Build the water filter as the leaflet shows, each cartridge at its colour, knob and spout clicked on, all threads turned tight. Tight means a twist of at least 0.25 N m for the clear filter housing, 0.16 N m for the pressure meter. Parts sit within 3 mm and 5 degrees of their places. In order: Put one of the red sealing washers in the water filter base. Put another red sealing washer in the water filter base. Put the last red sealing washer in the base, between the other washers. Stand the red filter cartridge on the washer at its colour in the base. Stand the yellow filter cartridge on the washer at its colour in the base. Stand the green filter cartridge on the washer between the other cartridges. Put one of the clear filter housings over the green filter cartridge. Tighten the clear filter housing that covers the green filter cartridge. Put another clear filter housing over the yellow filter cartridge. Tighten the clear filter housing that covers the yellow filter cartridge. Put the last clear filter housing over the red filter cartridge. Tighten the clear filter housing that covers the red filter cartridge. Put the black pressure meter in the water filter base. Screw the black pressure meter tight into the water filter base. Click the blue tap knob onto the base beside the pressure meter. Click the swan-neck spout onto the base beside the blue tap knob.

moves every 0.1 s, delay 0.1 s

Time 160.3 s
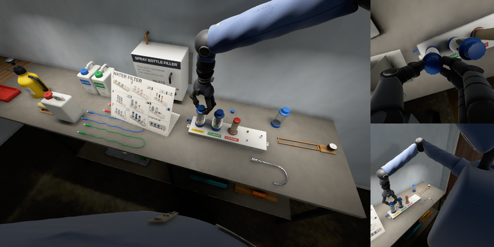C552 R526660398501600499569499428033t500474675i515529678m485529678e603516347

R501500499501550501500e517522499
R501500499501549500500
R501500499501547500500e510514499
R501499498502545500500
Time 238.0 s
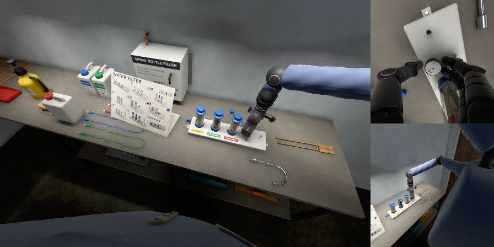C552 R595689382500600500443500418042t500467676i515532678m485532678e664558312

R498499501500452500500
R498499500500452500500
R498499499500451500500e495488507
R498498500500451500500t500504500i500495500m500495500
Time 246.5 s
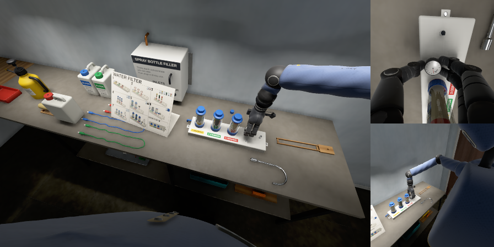C552 R595689382500600500462499407030t500473676i515524678m485526678e663556313

R499498499500527500500t500503499i500498499m500498499
R499498499500509500500t500499500i500501500m500501500
Rt500498500i500502500m500502500
Rt500497500i500503500m500503500
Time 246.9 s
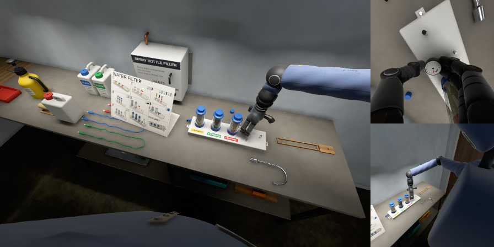C552 R595689382500600500427500432032t500472676i515525678m485528678e664559311

R499499499t500496500i500504500m500504500
Rt500496500i500505500
Rm500501500
hold
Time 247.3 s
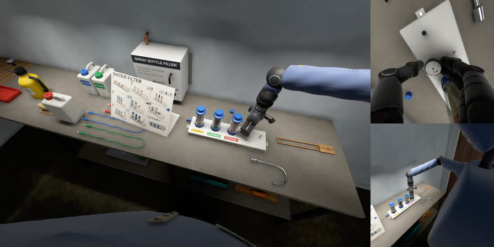C552 R595689382500600500427500431040t500468677i515530678m485532678e664559311

hold
R499498500500480500500
R498498501500460499500
R498498501500453499500e493487509
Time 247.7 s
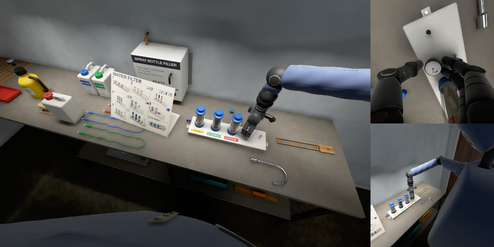C552 R595689382500600500443500418042t500467677i515532678m485532678e664558311

R498498501500452500500
R498498500500452500500
R498498499500451500500e495487506
R497499499500451500500t500505500i500495500m500495500
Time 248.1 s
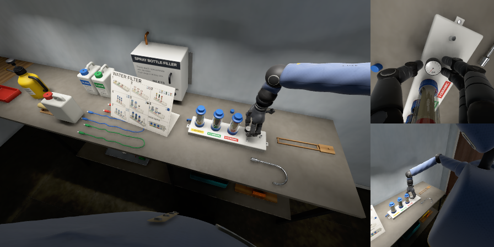C552 R595688383500600500513500401042t500467677i515532678m485532678e662552314

R497498500500451500500
R498499500500454500500t500505500i500495500m500495500e494487506
R499498500500471500500t500505500i500495500m500495500
Rt500501500i500499500m500499500
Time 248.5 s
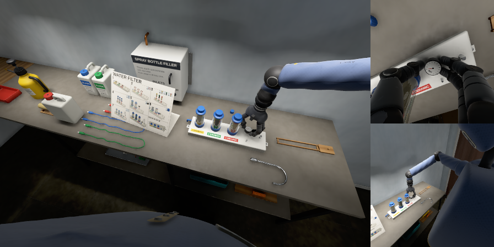C552 R594689383500600500573500432033t500472677i515527678m485528678e659546317

Rt500504499i500497499m500496499
R499499499500504500500t500508497i500495498m500493498
R499499499500521500500
R500498499500540500500t500509498i500494499m500492498
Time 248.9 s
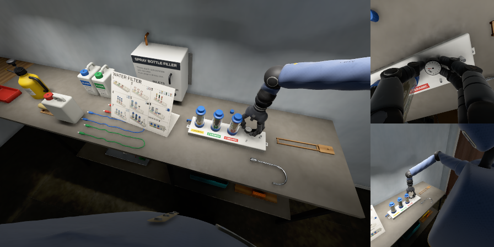C552 R594689383500600500571500430031t500473676i515525678m485527678e659545317

R500498499500548500500t500509498
R500498499500550499500t500510497i500493498m500491497
R500499499500549499500t500511496i500492498m500490497e504512495
R500499498500549500500t500512496
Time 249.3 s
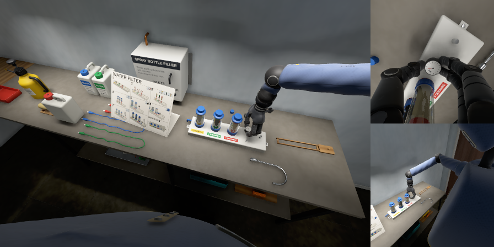C552 R595689383500600500507500400030t500473677i515525678m485527678e662552314

R500498498500548500500
R500499498500548500500
R500499498500544500500t500509497i500494498m500492498e502512497
R499498499500527500500t500503499i500498499m500497499
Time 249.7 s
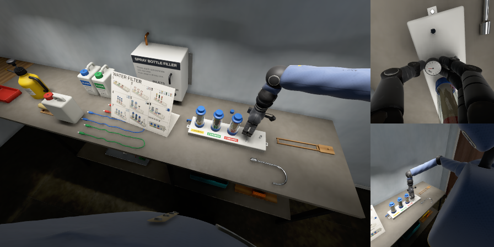C552 R595689382499600500439500421030t500473676i515525678m485527678e664558312

R499498499500509499500t500499500i500501500m500501500
Rt500498500i500502500m500502500
R499499499500500500500t500497500i500503500m500503500
Rt500496500i500504500m500504500
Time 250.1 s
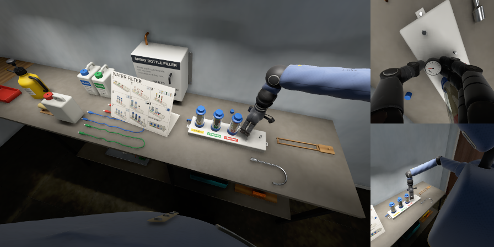C552 R595689382500600500427500431033t500471677i515526678m485529678e664559312

Rt500496500i500505500m500504500
Rm500502500
hold
hold
hold
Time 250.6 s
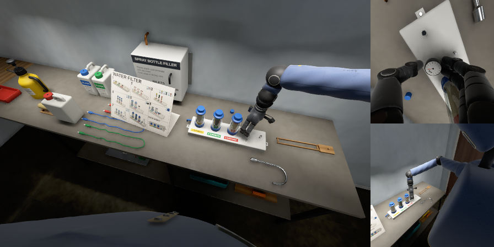C552 R595689382500600500427500431043t500467677i515532678m485533678e664559311

hold
R499498499500497500500
R499498500500480500500
R499498501500462500500
R498498501500454500500
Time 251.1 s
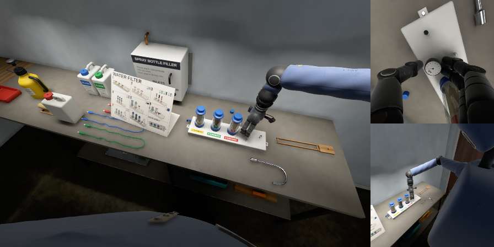C552 R595689382500600500431499427043t500467677i515532678m485533678e664558312

R498498501501452500500e496487505
R498499500501452500500
R497498500500451500500
R497499499500450499500t500505500i500495500m500494500e494488508
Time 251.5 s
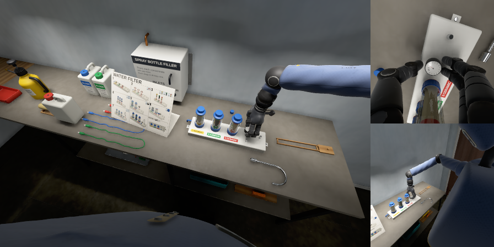C552 R595690383500600500503500400043t500467677i515532678m485533678e662553314

R498498500500450500500
R498498500500454500500t500505500i500495500m500494500e494486506
R498498499500472500500t500505500i500495500m500499500
R498498499500490500500t500501500i500499500m500499500
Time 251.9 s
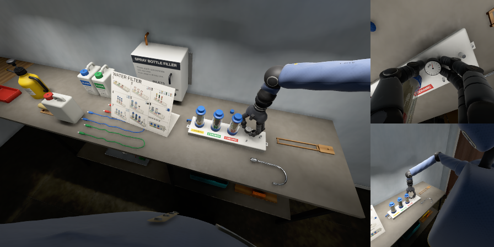C552 R595689383500600500570500428034t500471677i515527678m485528678e659546317

Rt500504498i500497499m500495498
R499499499500504500500t500508497i500495498m500492497
R500499499500522500500
R500498499500540500500t500508498i500495499
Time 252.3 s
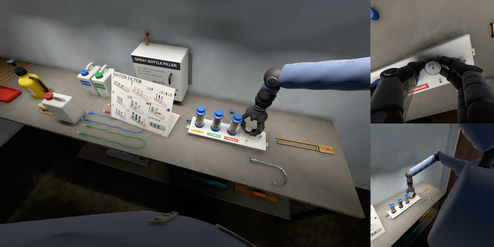C552 R594690383500600500574500433031t500472676i515525678m485527678e659546317

R500498499500549500500m500492498e506516494
R500498499500550500500t500510497i500494498
R500498499500549499500t500511497i500493498m500491498
R500498498500548499500m500490497e504515495
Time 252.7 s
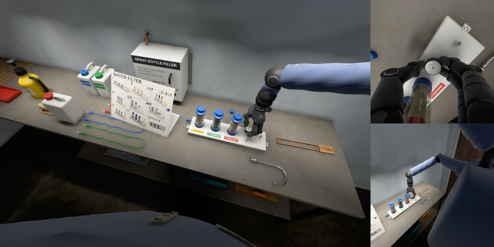C552 R595689383499600500516500401030t500473676i515525678m485527678e662552314

R500499498500548500500t500511496
R500499498500548500500e503514496
R500498498500544500500t500509497i500495498m500492498
R499498498500527500500t500503500i500498500m500497500
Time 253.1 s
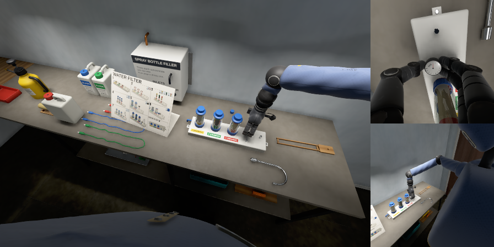C552 R595689382500600500454500411030t500473676i515525677m485527678e664558312

R499498499500510500500t500499500i500501500m500501500
Rt500498500i500502500m500502500
R499499499t500497500i500503500m500503500
Rt500496500i500504500m500504500
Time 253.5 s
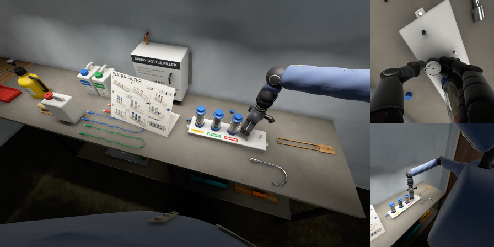C552 R595689382499600500427500432033t500471677i515526678m485529678e664559311

hold
Ri500503500m500501500
Rt500499500i500502500
Rt500499500i500502500
hold
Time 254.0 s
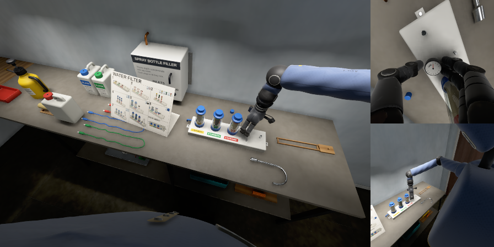C552 R595689382500600500427500432042t500467677i515531678m485532678e664559311

hold
R499498500500480499500
R499498501500459499500e496490505
R498498501500453500500
R497498501500453500500e496488505
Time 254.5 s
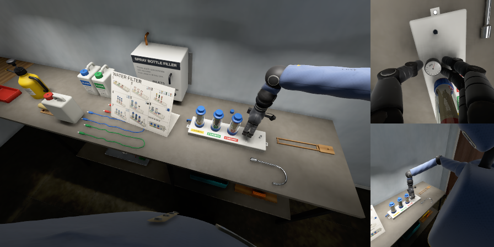C552 R595689383500600500459500409042t500467677i515532678m485532678e663558312

R498500499500452500500
R498498500500451500500
R498498500500450500500t500505500i500495500m500494500e494484507
R497498500500450500500
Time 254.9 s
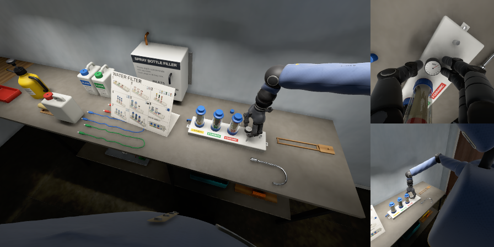C552 R595689383500600500531500405042t500467677i515532678m485531678e661552315

R498498500500454500500t500505500i500495500m500494500
R498498499500471500500t500505500i500495500m500499499
Rt500501500i500495500
Rt500503499i500499500m500495499
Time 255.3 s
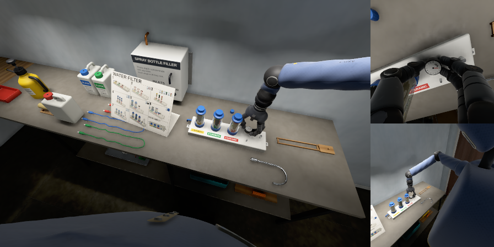C552 R594689383500600500575500434033t500472677i515526678m485528679e659545317

R499499499500504500500t500507497i500496498m500491498
R499499499500521500500t500509497i500496498e503506498
R500499499500540500500i500495498m500492498
R500499499500548500500t500509498m500491498
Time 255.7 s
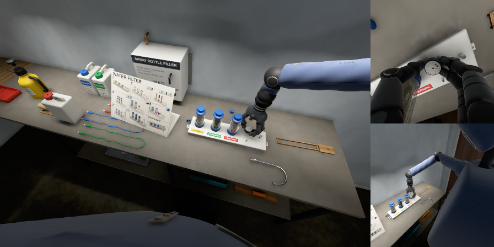C552 R595689383500600500560500420031t500472676i515525677m485527678e660547317

R500498499500550500500t500510497i500494499m500490498
R500498499501550500500t500512496i500493498m500490497e505516495
R500499499500548499500m500489497
R500498498500547500500
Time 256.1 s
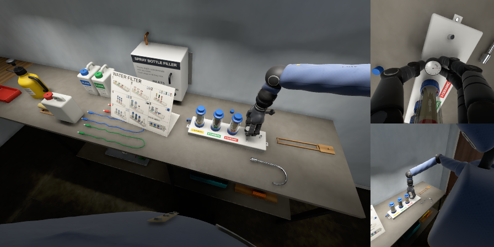C552 R595688383500600500489500401030t500473676i515525678m485526678e662552314

R500499498500548500500e505514493
R500499498500545500500t500509498i500495499m500492498
R499498499500528499500t500503499i500498499m500497499
R499498499500510499500t500499500i500501500m500501500
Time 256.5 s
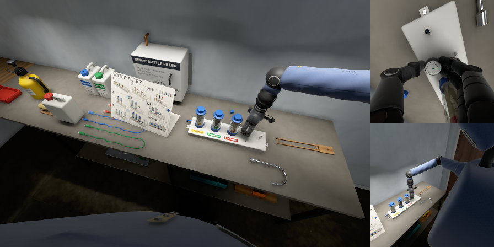C552 R595690382499600500430499429030t500473676i515525678m485527678e664560311

Rt500498500i500502500m500502500
Rt500497500i500503500m500503500
Rt500496500i500504500m500504500
Ri500505500m500504500
R499499499t500498500m500502500
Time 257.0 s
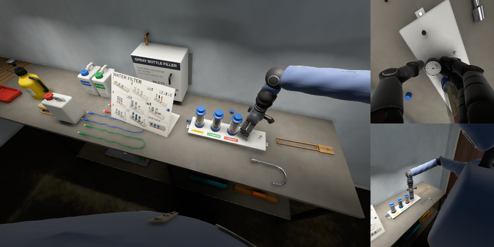C552 R595690382500600500427500432037t500469677i515528678m485530679e664560311

Rt500499500
hold
hold
hold
R499498500500497500500
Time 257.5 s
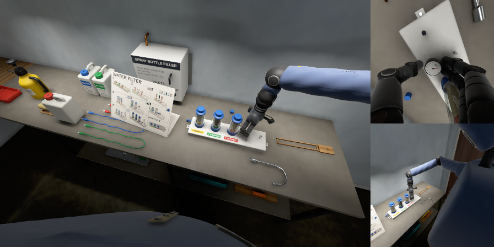C552 R595690382500600500427500432042t500467677i515532678m485532679e664560311

R499498500500480500500
R499499500500462500500e498490503
R498499500500454500500
R497498501500452500500
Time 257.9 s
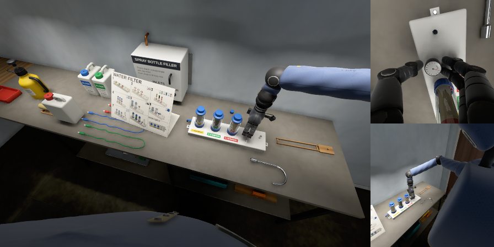C552 R595690382500600500458500409042t500467677i515532678m485532679e663558312

R498498500500451500500e495486506
R498498500500451500500
R497498500500451500500t500505500i500496501m500494500
R497499500500451500500
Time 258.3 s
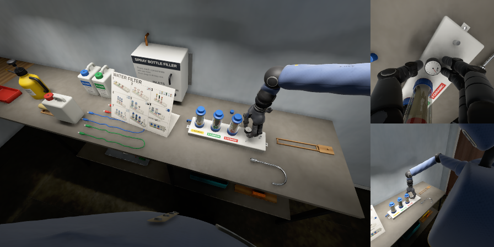C552 R595690383500600499531500405042t500467677i515532678m485532679e661552315

R498498500501454500500t500505500i500495500m500494500e495486505
R498498499500471500500t500505500i500494500m500498500
R499498499500490500500t500503499i500498499m500497499
Rt500506498i500496499m500493498
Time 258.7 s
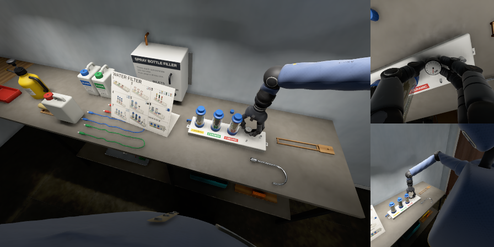C552 R594690383500600500575500433033t500472677i515527678m485528679e659546317

R499498499500504500500t500508497i500495498m500492497
R499498499500521500500
R500498499500540500500t500509498i500495499m500492498
R500498499500549500500i500494499m500491498
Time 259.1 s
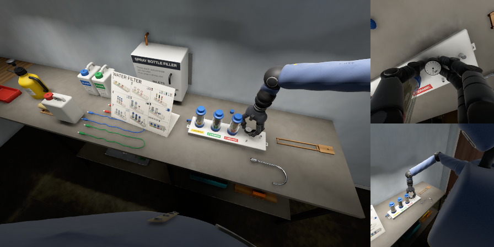C552 R594690383500600500566500425031t500473676i515525678m485527678e660547316

R501498499500550500500t500511497e504515496
R500498499500549500500t500512496i500493498m500489497
R500498499500548500500
R500498498500548500500i500492498
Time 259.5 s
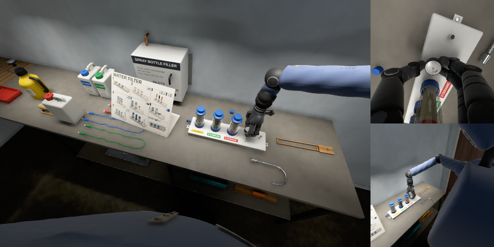C552 R595690383499600500488500401030t500473677i515525678m485526679e662554314

R500499498500548499500e502513497
R500498498500544499500t500509497i500494498m500492497
R499498498500527500500t500503499i500498499m500497499
R500498499500510500500t500499500i500501500m500501500
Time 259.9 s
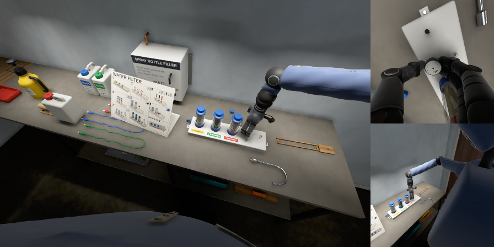C552 R595690382500600500430500429030t500473677i515525678m485527679e664559312

R500498499t500498500i500502500m500502500
Rt500497500i500503500m500503500
Rt500496500i500504500m500504500
Rt500496500i500505500m500504500
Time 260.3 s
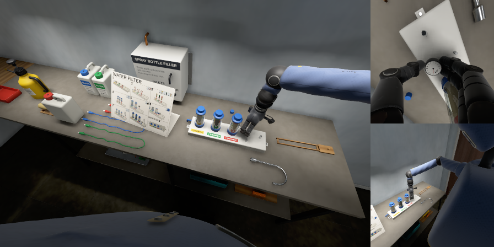C552 R595690382500600500427500432036t500470677i515528678m485530679e664560311

Rm500502499
hold
hold
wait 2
R498499500500480500500
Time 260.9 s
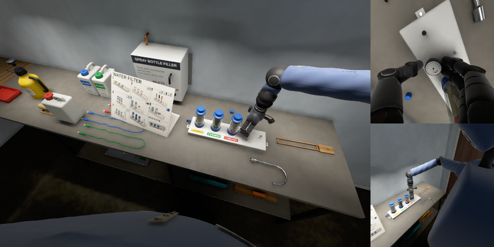C552 R595690382500600500427500432043t500467677i515532678m485533678e664560311

R498499500500459500500e497491504
R498498500500453500500
R498498501500453500500e496485505
R498499500500452500500
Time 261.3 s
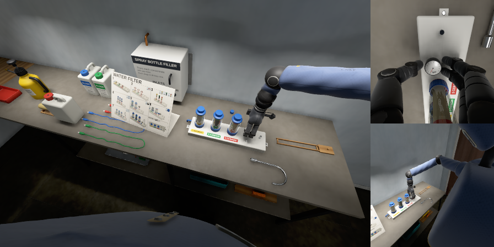C552 R595690382500600500475500403043t500467677i515532678m485533678e663557313

R498498500500450500500m500499500
R497498500500450500500t500506500i500495500m500495500
R497498500501450500500m500490500e494485506
R498498500501454500500t500506500i500495500m500495500
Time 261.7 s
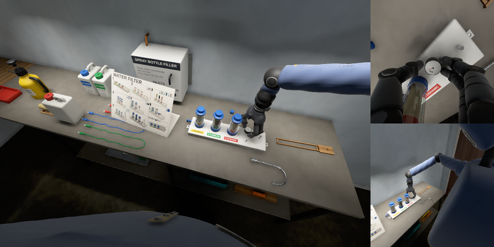C552 R594690383500600500549500413037t500470677i515530678m485530678e661551316

R499498499500472500500t500505500i500495500m500501500
R499498499500490500500t500502500i500499500m500498500
Rt500511496i500493498m500490497
R499498499500504500500t500519493i500487496m500483495
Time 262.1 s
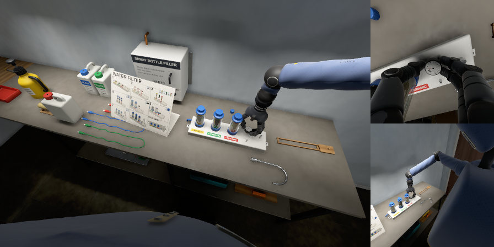C552 R594689383500600500576500435032t500472677i515526678m485528678e659545317

R499498499500522500500t500520492i500487495
R500498499500540500500i500487496m500483495
R500498499500548500500t500521492i500486496m500482495e505516495
R500498498500550500500t500523491i500484495m500480494
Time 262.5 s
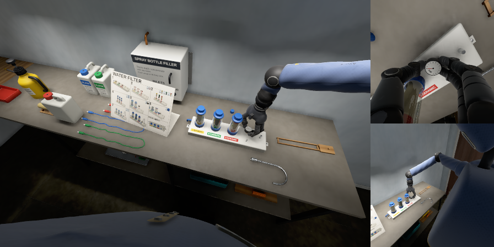C552 R595689383500600500552500414029t500474677i515524678m485527678e661548315

R500498498500549500500t500526489i500482494m500478492
R500498498500548500500t500527488i500482493m500477492e505515494
R500498498500548500500
R499498498500548500500
